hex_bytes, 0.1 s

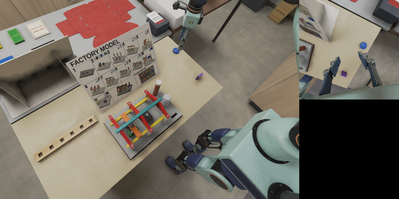R 234 569 598, 0 100 -1, 19 1 98, 70. Base. Camera 741, 10 92 39, 99 -10 0

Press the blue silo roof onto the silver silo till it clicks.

7E79208658028087F67D7800800800
